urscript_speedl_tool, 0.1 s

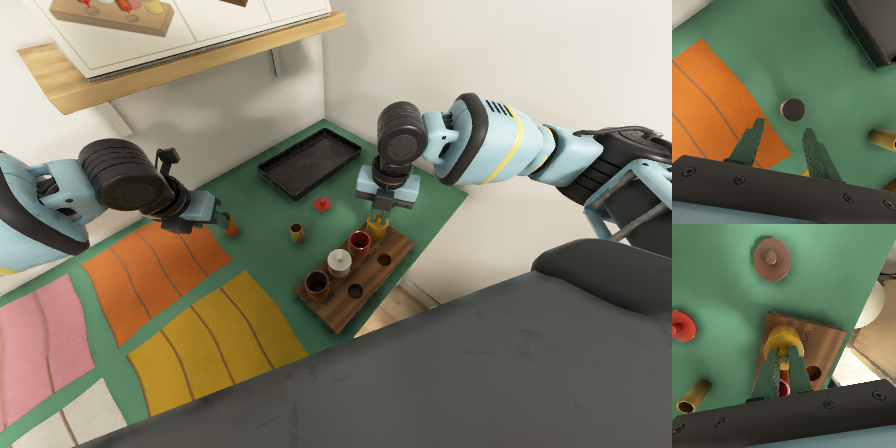R 98 405 309, 0 100 0, 96 0 -28, 13. L -274 400 289, 2 95 31, 100 0 -5, 49. Base. Head -19 54. Camera 481, 0 81 58, 100 0 0

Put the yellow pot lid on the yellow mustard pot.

speedl(in_tool([-0.001, 0.000, 0.023, 0.00, 0.00, 0.00]), a=5) # right
rq_move(237) # right
speedl(in_tool([0.000, 0.000, 0.000, 0.00, 0.00, 0.00]), a=5) # left
rq_move(142) # left
set_base([0.000, 0.000, 0.00])
set_head([0.00, 0.00])
